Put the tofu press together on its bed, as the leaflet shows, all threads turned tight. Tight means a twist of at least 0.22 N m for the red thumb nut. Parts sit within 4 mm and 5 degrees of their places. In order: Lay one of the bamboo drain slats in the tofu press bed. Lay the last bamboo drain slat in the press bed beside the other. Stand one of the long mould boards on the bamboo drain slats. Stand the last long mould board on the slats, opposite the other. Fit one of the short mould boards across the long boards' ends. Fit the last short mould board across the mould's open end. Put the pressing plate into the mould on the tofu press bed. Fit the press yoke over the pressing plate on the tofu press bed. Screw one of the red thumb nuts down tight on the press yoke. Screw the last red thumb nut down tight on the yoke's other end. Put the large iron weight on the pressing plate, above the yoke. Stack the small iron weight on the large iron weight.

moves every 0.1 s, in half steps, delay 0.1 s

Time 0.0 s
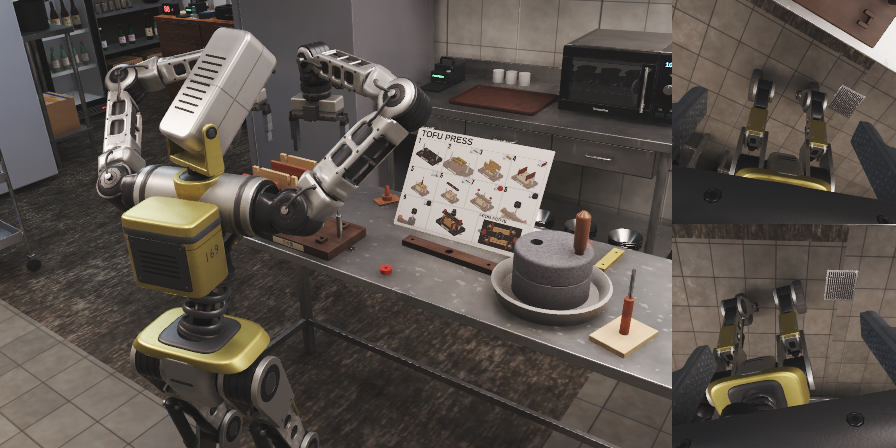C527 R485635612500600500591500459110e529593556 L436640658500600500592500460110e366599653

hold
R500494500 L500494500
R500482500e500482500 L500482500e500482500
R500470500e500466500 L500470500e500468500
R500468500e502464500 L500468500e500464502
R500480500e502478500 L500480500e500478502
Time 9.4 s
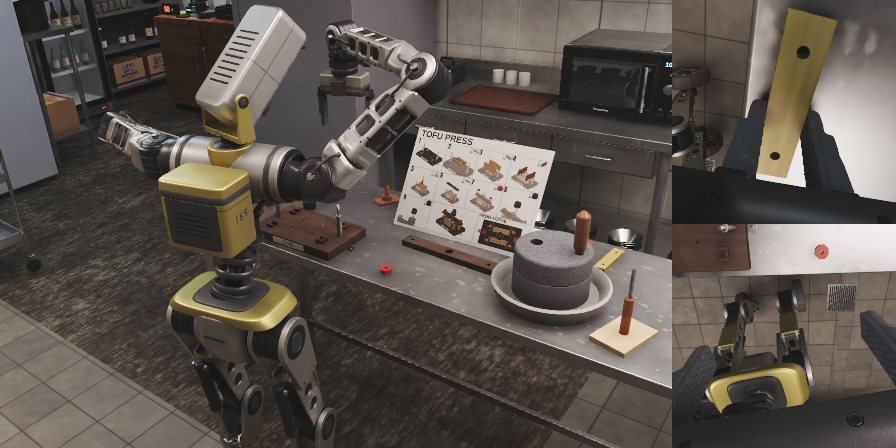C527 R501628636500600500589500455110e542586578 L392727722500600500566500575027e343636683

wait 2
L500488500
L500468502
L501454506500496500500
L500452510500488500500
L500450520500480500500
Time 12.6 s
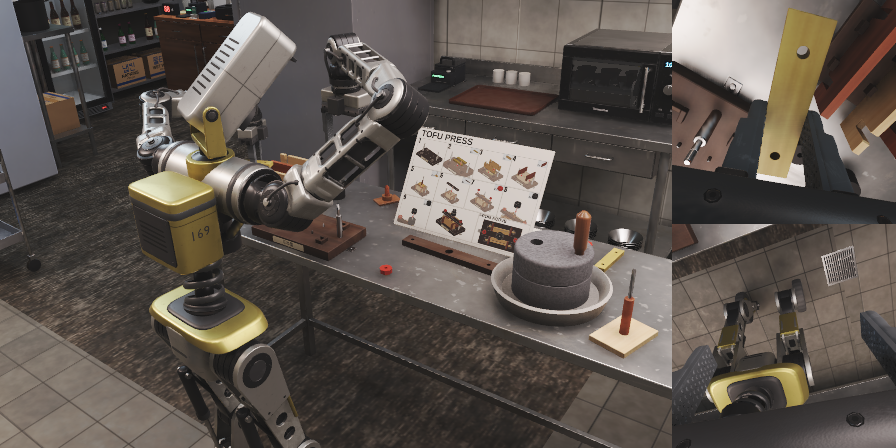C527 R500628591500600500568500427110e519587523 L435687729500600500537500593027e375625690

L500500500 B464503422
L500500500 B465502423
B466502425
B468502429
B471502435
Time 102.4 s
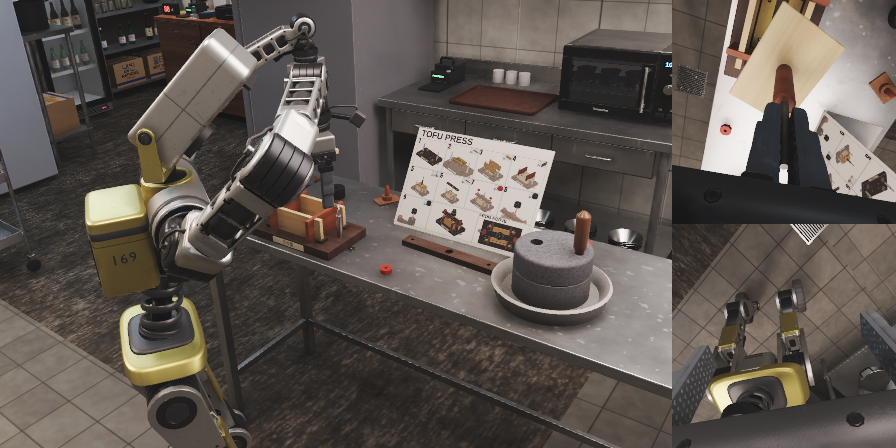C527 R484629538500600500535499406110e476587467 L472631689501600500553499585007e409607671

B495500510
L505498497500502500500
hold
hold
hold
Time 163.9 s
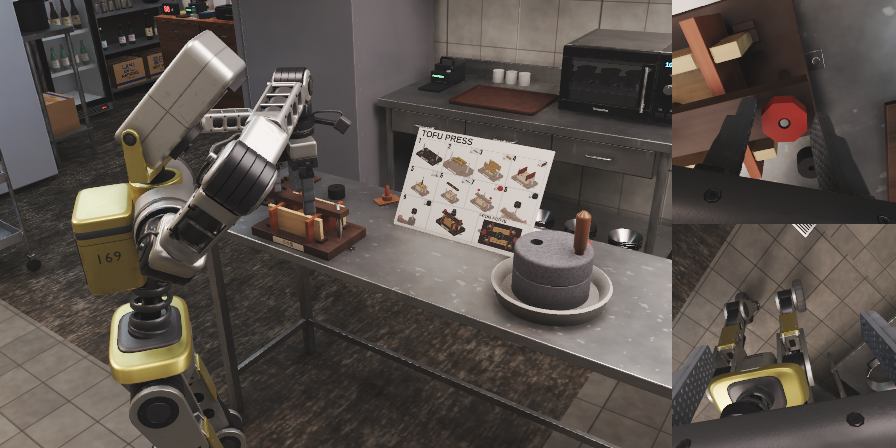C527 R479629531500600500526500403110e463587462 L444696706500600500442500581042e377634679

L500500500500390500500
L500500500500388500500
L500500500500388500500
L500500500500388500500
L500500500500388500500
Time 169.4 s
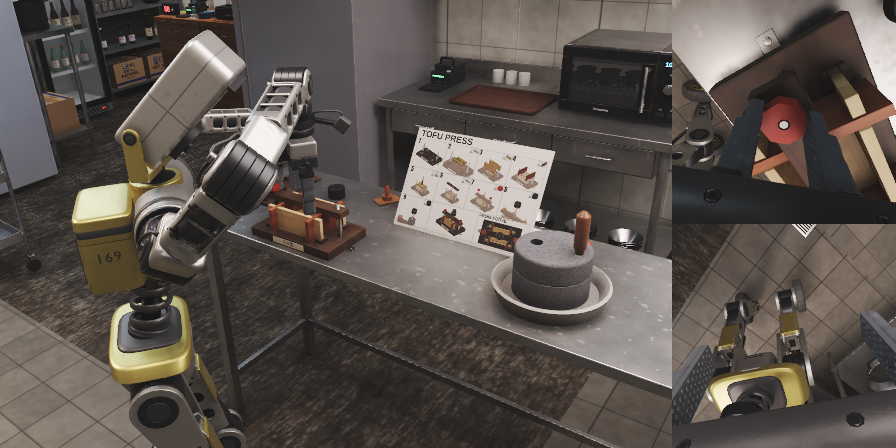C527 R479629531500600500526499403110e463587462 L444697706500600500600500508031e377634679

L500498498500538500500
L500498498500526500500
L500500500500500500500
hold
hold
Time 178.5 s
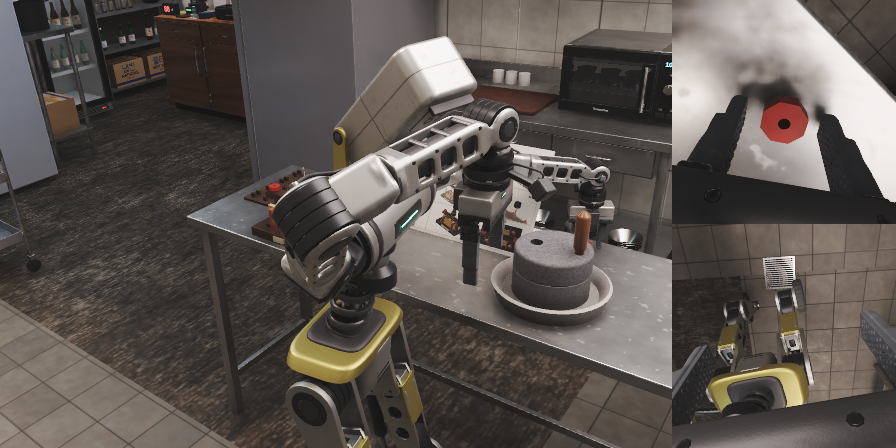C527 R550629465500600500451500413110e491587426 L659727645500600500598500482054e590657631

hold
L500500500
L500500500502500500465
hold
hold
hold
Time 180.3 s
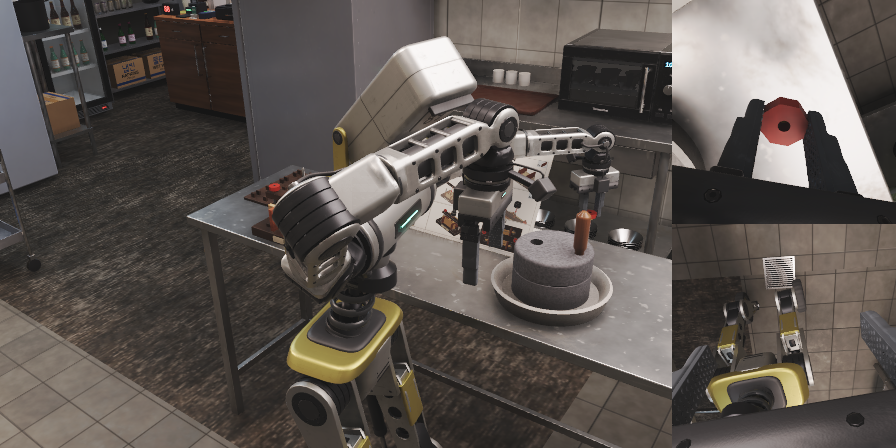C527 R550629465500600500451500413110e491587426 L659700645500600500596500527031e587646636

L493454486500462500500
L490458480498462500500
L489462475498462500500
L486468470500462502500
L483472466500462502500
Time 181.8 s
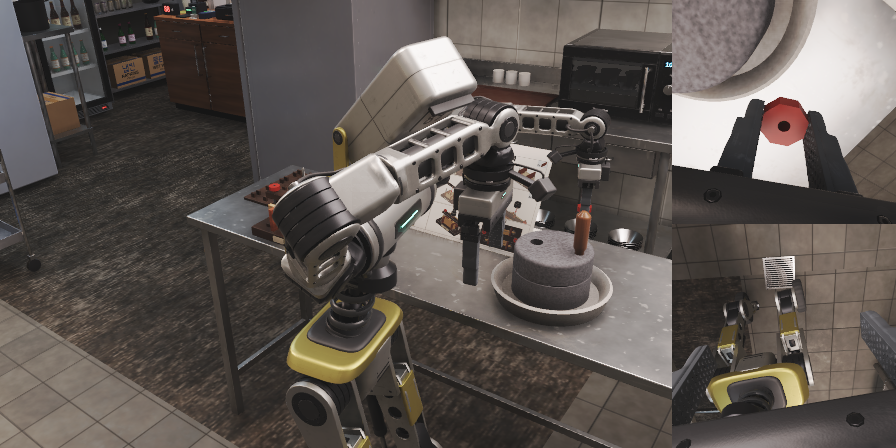C527 R550629465500600499451499413110e491587426 L641683610500600500525500597031e577629643

L489498475498486500500
L498500491
L500500500500498500500
hold
hold
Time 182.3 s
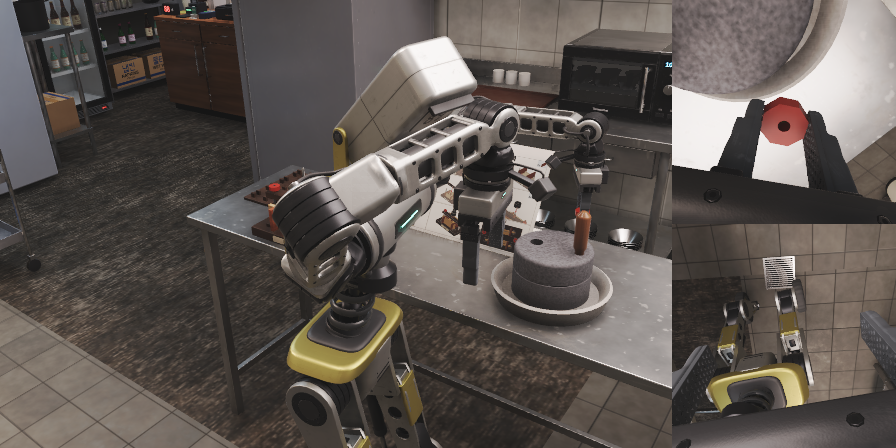C527 R550629465500600500451500413110e491587426 L639682607500600500518500598031e577629643

hold
B497500500
B491500499
B484500497
B478500496
B473500495
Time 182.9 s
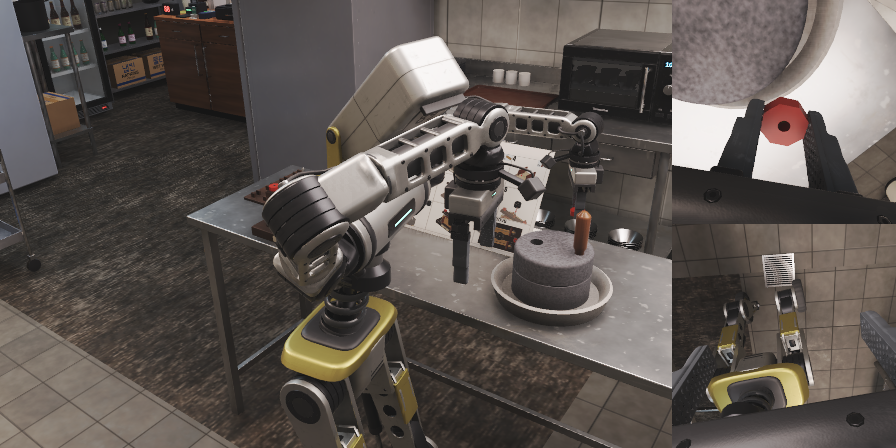C527 R544629468500600500451500413110e485587429 L635682609500600500519500598031e573629646

B467500494
B461500493
B456501492
B452501491
B447500490
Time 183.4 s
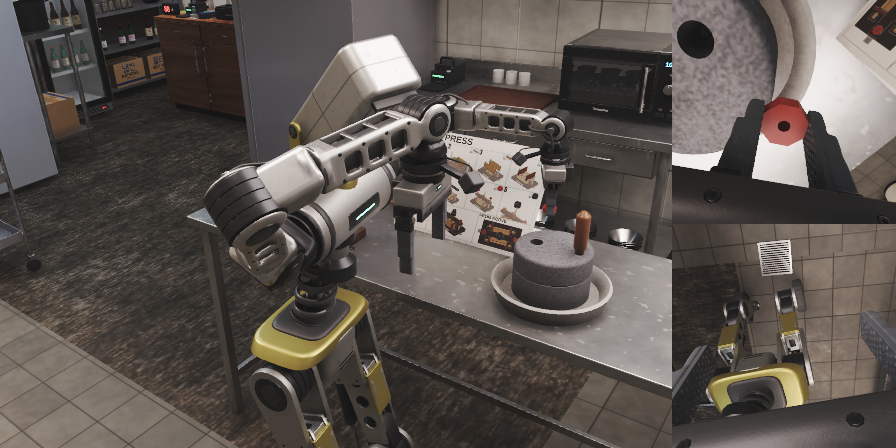C527 R524629478500600500448500414110e463587440 L618682616500600500522500598031e557629655

B443500489
B439501489
B436501488
B433501488
B431501487
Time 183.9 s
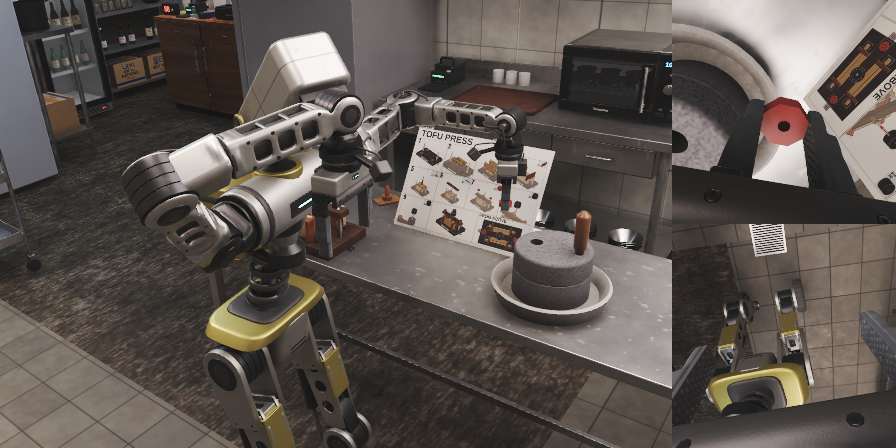C527 R492629494500600500445500417110e430587459 L592683628500600500526500596031e533629669

B429501487
B427501487
B427501487
B427500487
B427500487
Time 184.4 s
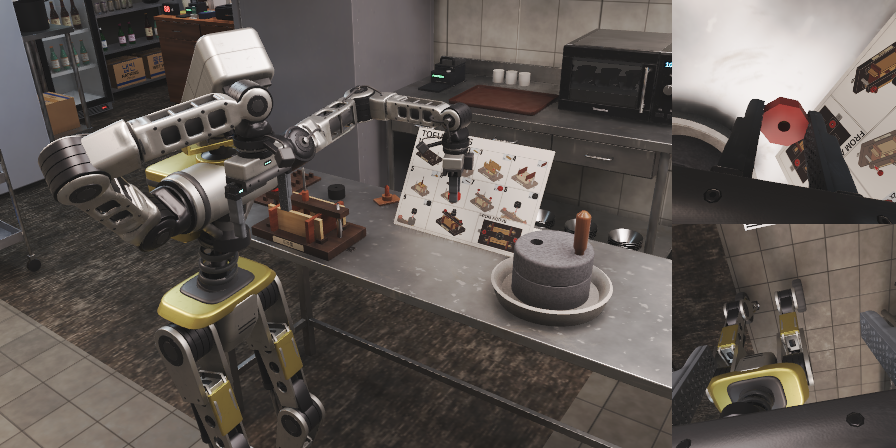C527 R455629514500600500441500420110e392587483 L562682644500600500531500595031e505629688

B428501487
B430501487
B432501487
B434501488
B437501488
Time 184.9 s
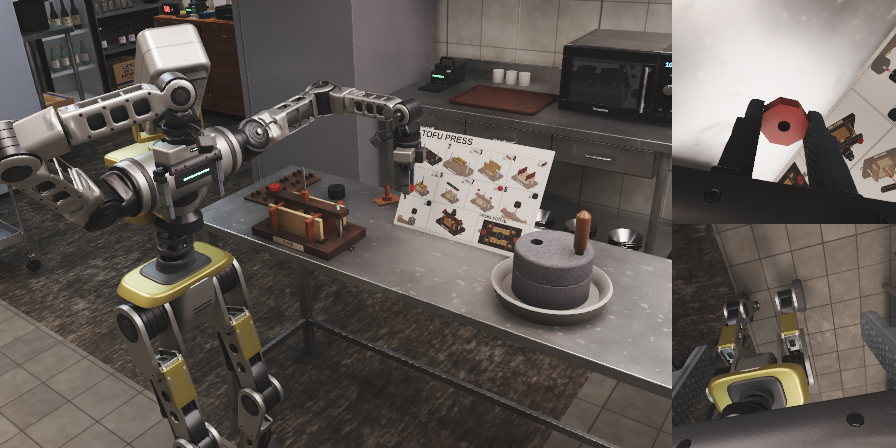C527 R421629536500600500437500423110e356587508 L534682660500600500536500593031e480629707

B441501489
B445500490
B449500491
B453500491
B458501492
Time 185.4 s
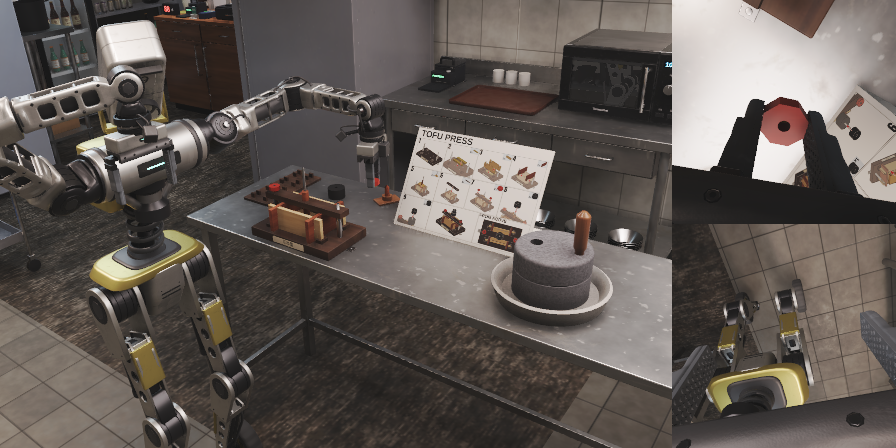C527 R396629554500600500434500425110e330587528 L513682673500600500539500592031e461629722

B464500494
B470500495
B476500495
B481500496
B487500498
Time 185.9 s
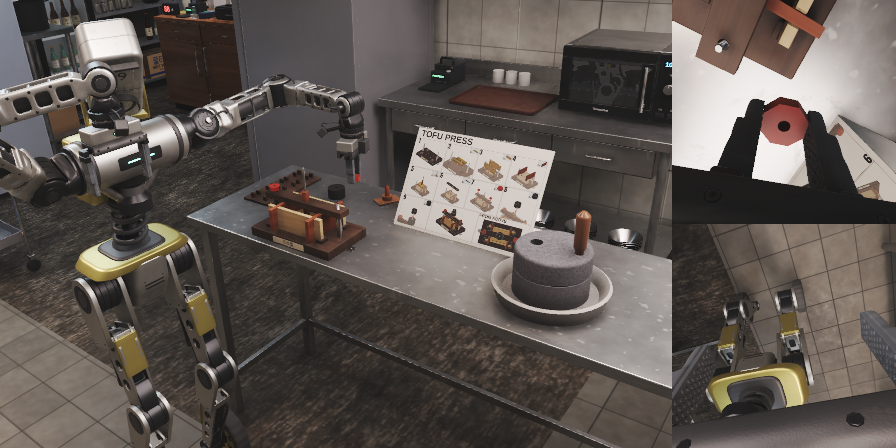C527 R383629564500600499432500426110e316587539 L503682681500600500541500591031e451629731

B494500499
hold
hold
hold
hold
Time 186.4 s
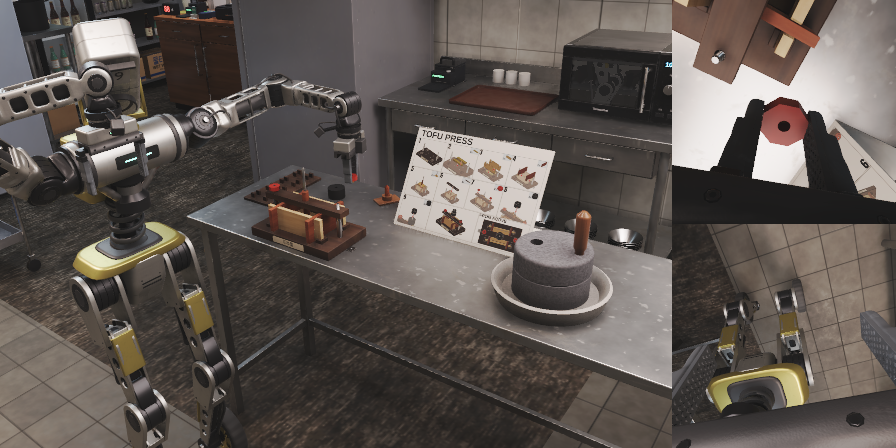C527 R382629564500600500432500426110e315587540 L502682681500600500541500591031e450629731

hold
Le502510500
hold
Le504514501
hold
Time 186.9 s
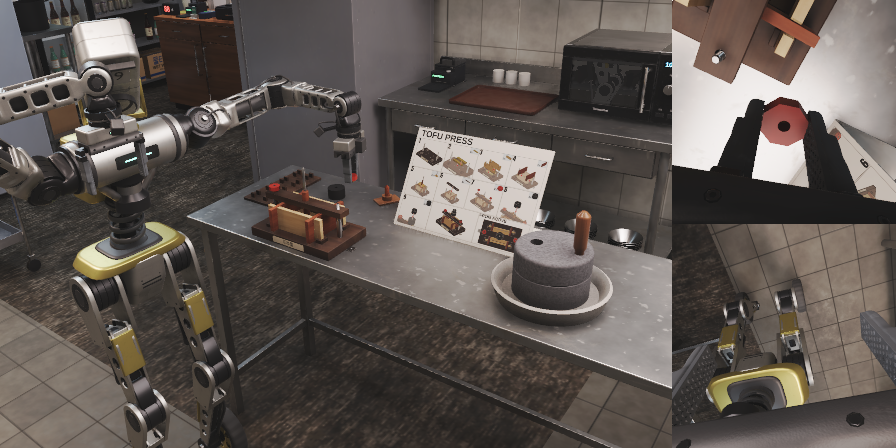C527 R381629565500600500432500426110e315587540 L502682681500600500541500591031e450631732

Le504510501
hold
Le502508500
hold
Re500498500 Le500510500
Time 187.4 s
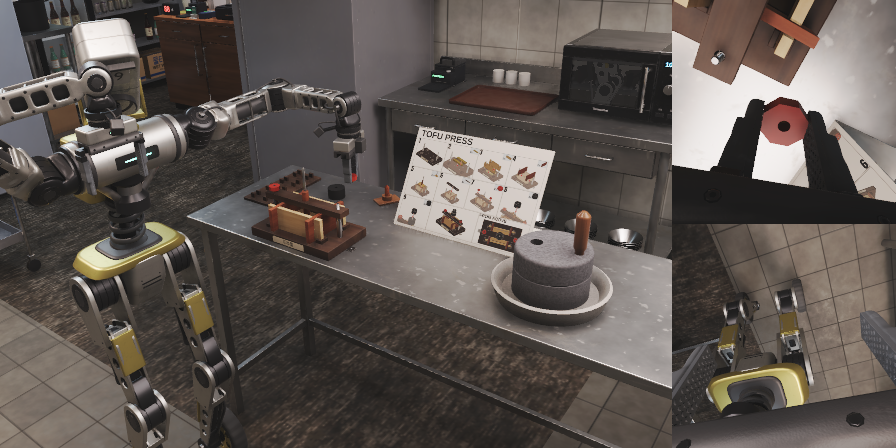C527 R381629565500600500432500426110e315587540 L502682681500600500541500591031e450633732

hold
hold
hold
Le502506500
hold
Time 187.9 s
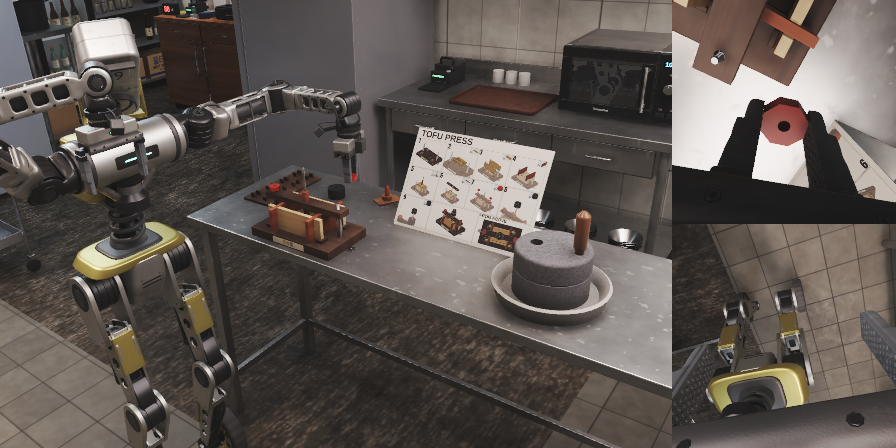C527 R381629564500600500432500427110e315587540 L502683681500600500541500591031e450635732

Le502504500
Re500498500 Le500510500
hold
hold
hold
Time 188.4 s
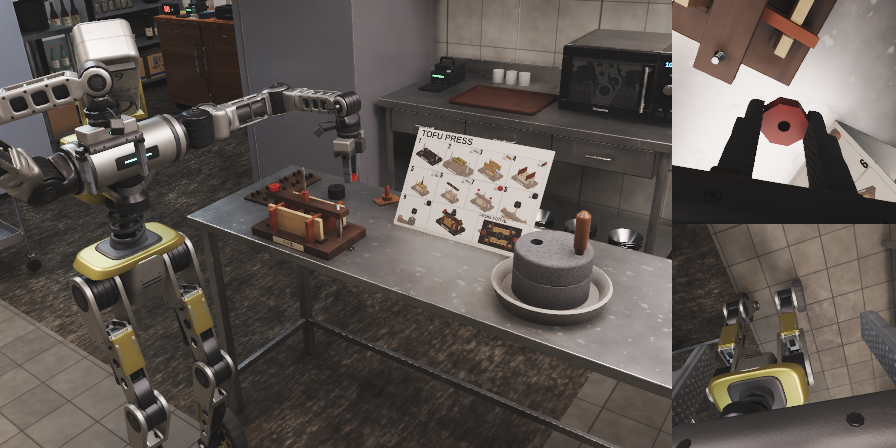C527 R381629565500600500432500426110e315587540 L502682681500600500541500591031e450636731

hold
L492502490500484500500
L484502478500468500500
L481504474500462500500
L481504474500462500500
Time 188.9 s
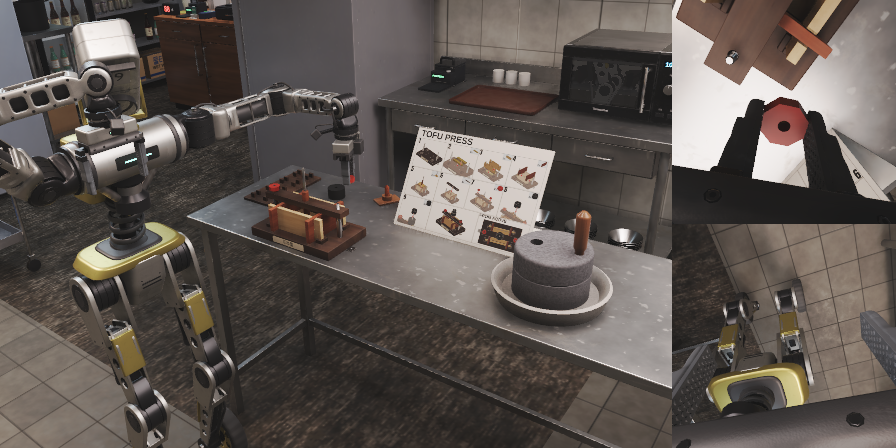C527 R381629565500600500432500426110e315587540 L499683678500600500523500597031e451636731

L481504476500462500500
L481504476500462500500
L483504474500462500500
L483504474500462500500
L483504476500464500500
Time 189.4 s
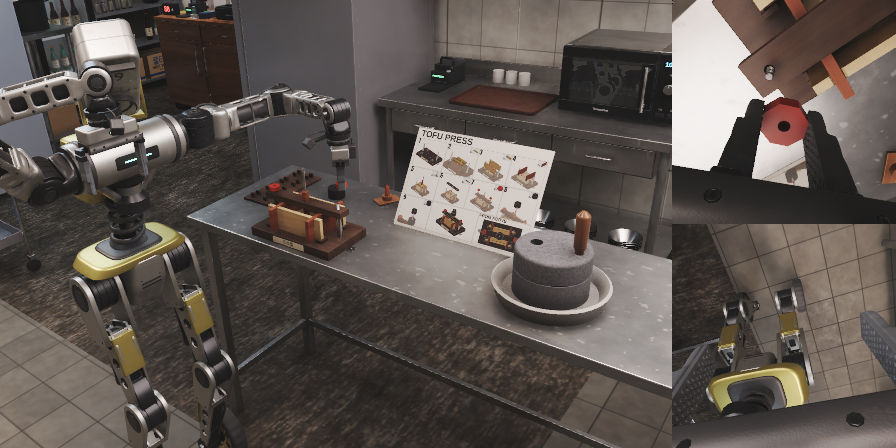C527 R381629565500600500432500426110e315587540 L494684671500600501487499599031e452636729

L484502480500468502500
L490500488498480502500
hold
hold
hold
L500504500
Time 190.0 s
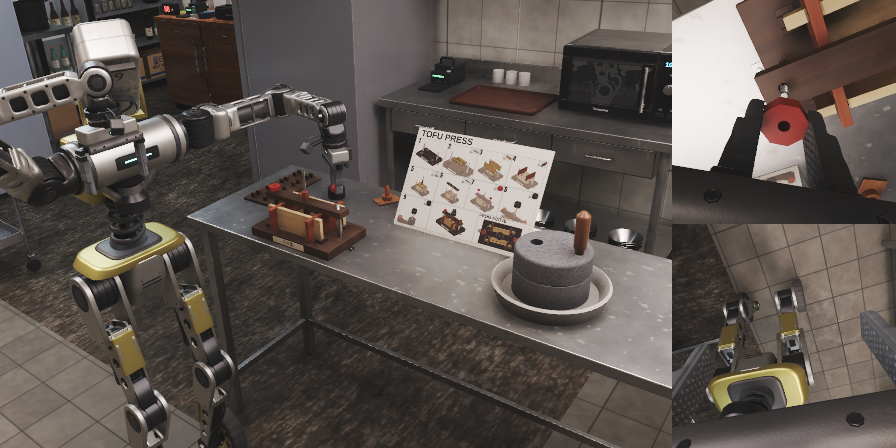C527 R381629565500600500432500426110e315587540 L492685668500600500472500596031e453636729

L500508500
L500510500
L500512500
L500512500
L500512500
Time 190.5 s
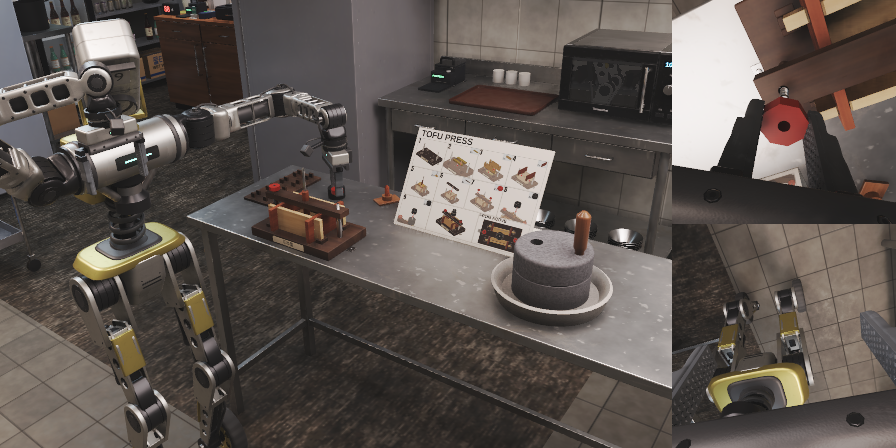C527 R381629565500600500432500426110e315587540 L491687668500600500472500596031e453637729

L500510500
L500510500
L500512502
L500512502
L500512500
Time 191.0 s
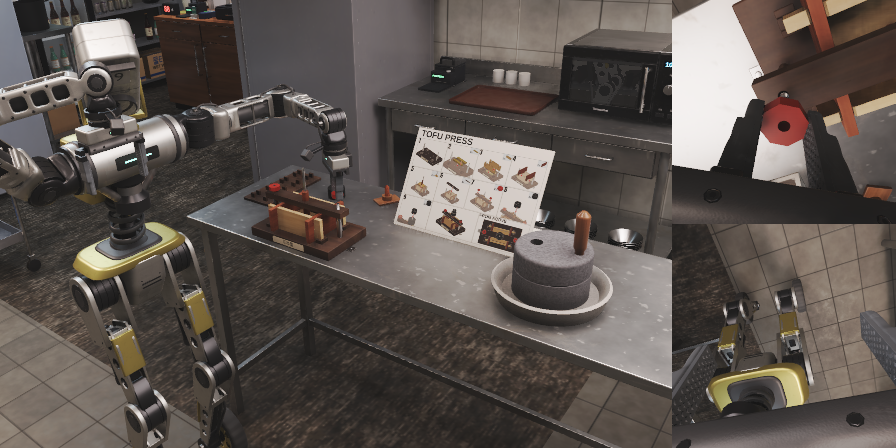C527 R381629565500600500432500426110e315587540 L491690668500600500472500596031e453637729

L500512500
L500510500
L500510500
L500512500
L500512500
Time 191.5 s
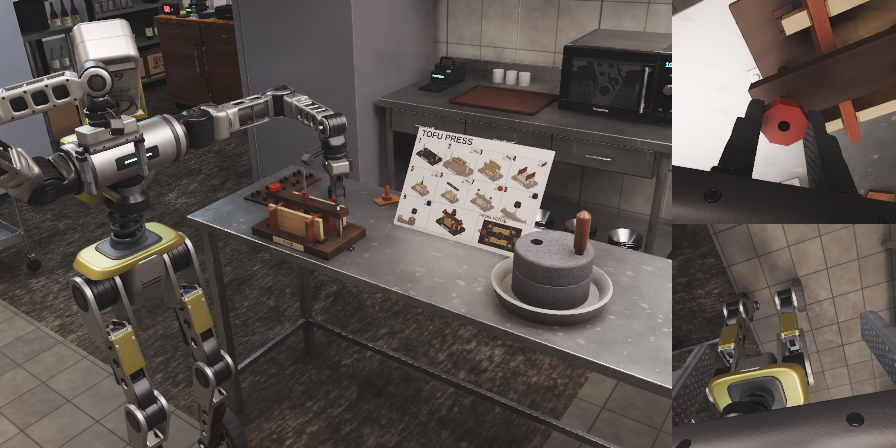C527 R381629565500600500432500426110e315587540 L491693668500600500472500596031e453637729

L500512500
L500510500
L500510500
L500510500
hold
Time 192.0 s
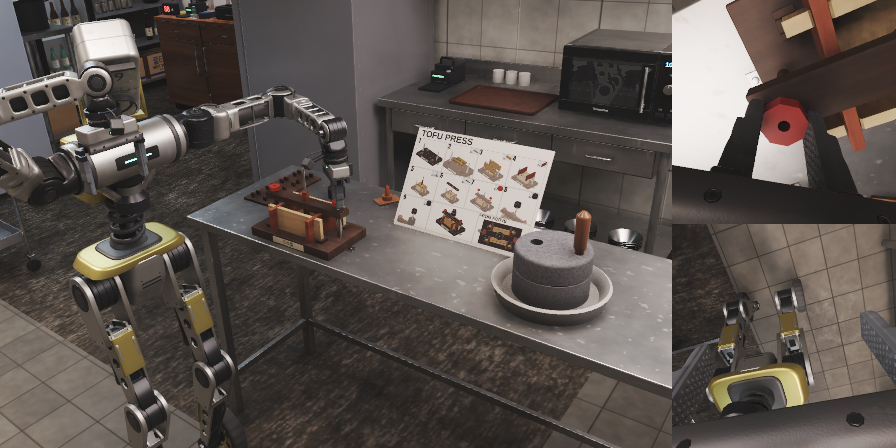C527 R381629565500600500432500426110e315587540 L491696668500600500472500596031e453637729

hold
L500504500502506500504
L500504500502520500500
L500504500500554500500
L500504500500590500500
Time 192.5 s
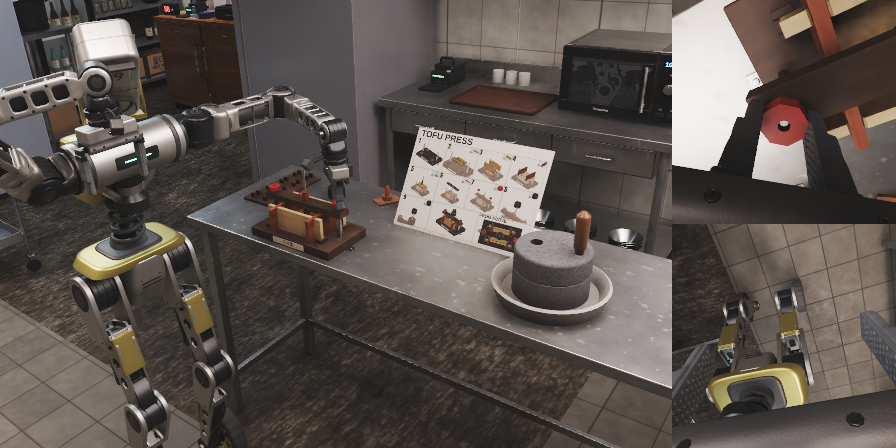C527 R381629565500600500432500426110e315587540 L491696668500600500484500599031e453637729

L500504500500608498500
L500504500500612498500
L500504500500610500500
L500502500500610500500
L500502500500612500500
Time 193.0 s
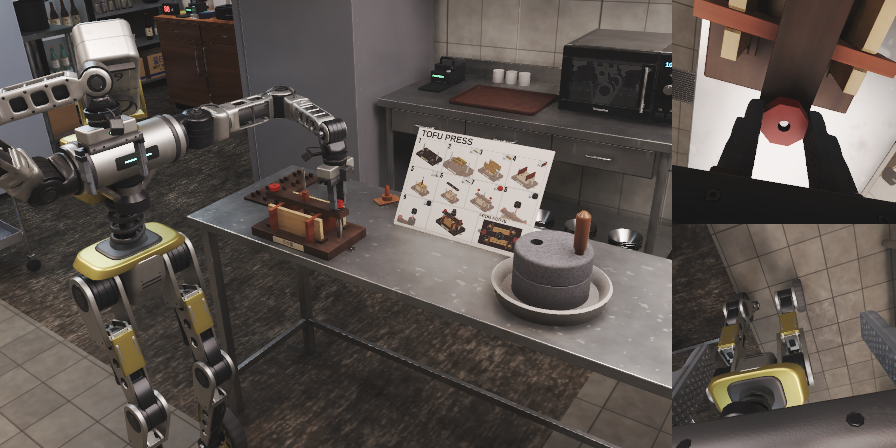C527 R381629565500600500432500426110e315587540 L491696668500600500573500569031e453637729

L500502500500612500500
L500502500500612498500
L500502500500610500500
L500502500500610500500
L500502500498610500500
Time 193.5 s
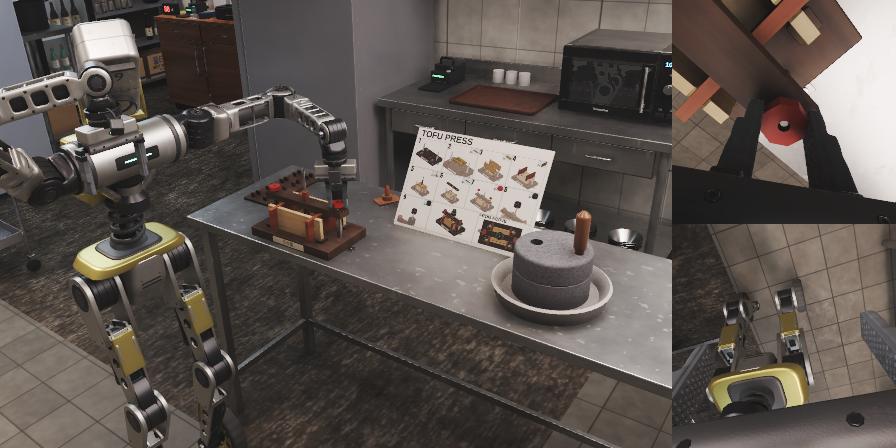C527 R381629565500600500432500426110e315587540 L491696668500600500596500473031e453637729

L500502500498610500500
L500502500500610500500
L500502500500610500500
L500502500498610500500
L500502500498610500500
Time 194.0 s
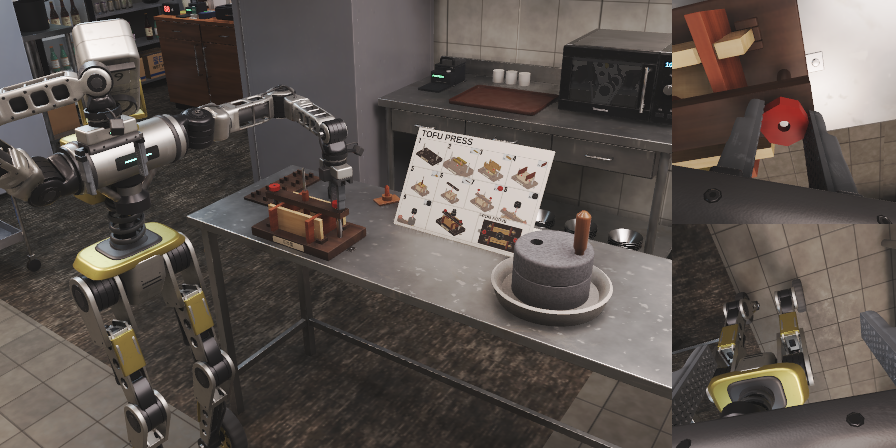C527 R381629565500600500432500426110e315587540 L491696668500600500526500403031e453637729

L500502500498608500500
L500502500498608500500
L500502500498602500500
L500502500498566500500
hold
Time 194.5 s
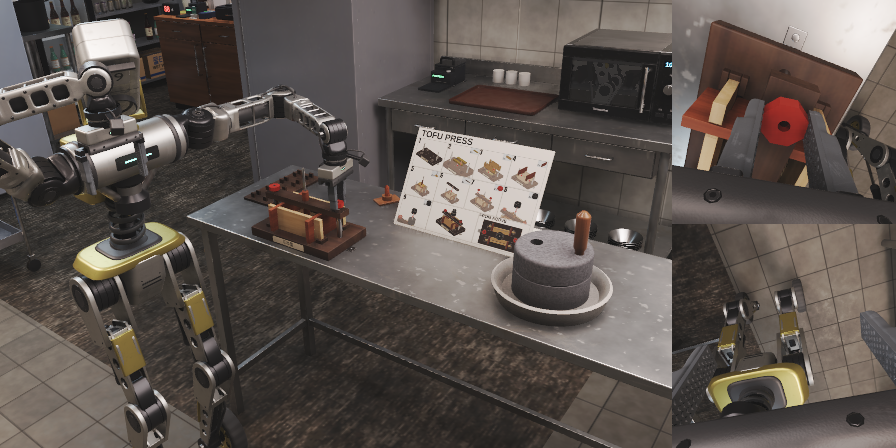C527 R381629564500600500432500426110e315587540 L491696668500600500436500423031e453637729

hold
hold
L500502500500494500511
L500502500500480500500
L500502500498442500500
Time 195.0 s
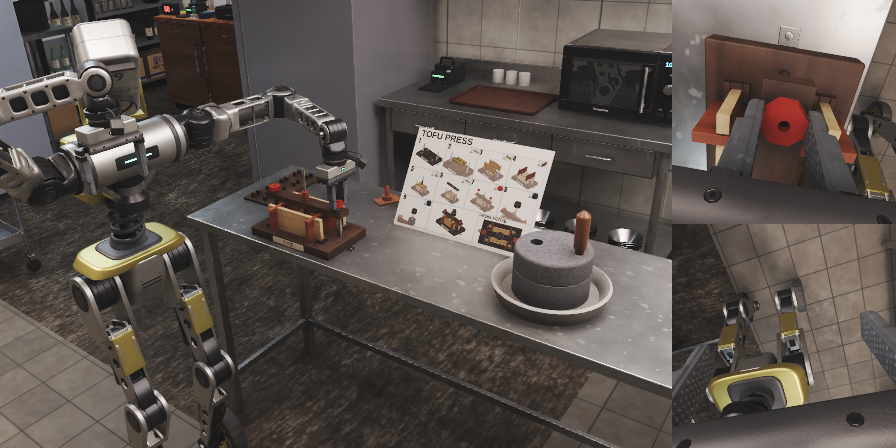C527 R381629565500600500432500426110e315587540 L491697668500600500435500424042e453637729

L500500500498408500500
L500498500500392500500
L500498500500388500500
L500500500500388500500
L500500500500388500500
